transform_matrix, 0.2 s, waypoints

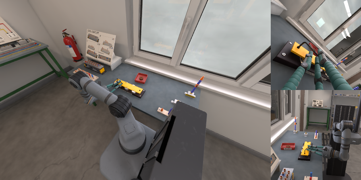R 421 -350 72, -30 -95 1, 0 1 100, 22. Base. Head -59 49. Camera -20 102 669, 34 -56 -75, -86 -51 0
matrix: 0.955 0.002 -0.298 0.421 -0.298 0.010 -0.955 -0.350 0.001 1.000 0.010 0.072; gripper: 0.022
base: 0.000 0.000 0.000
head: -1.031 0.854

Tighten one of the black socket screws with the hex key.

matrix: 0.955 0.004 -0.298 0.421 -0.298 0.007 -0.955 -0.350 -0.001 1.000 0.008 0.071; gripper: 0.026
